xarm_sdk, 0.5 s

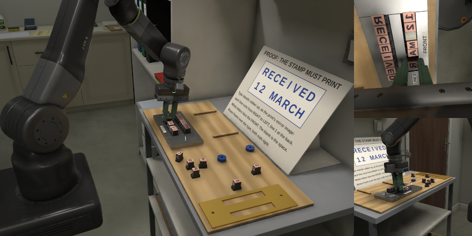R 478 172 51, -13 1 -99, -99 10 13, 17. Base. Camera 108 -727 554, 36 81 -46, 91 -41 0
arm.set_servo_cartesian([477.7, 171.8, 50.7, 172.5, -0.3, -96.0])
arm.set_gripper_position(134)
base.move(0.0, 0.0, 0.0)

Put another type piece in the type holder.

arm.set_servo_cartesian([476.8, 169.2, 46.0, 177.2, 0.0, -96.1])
arm.set_gripper_position(95)
base.move(0.1, 0.0, 0.0)
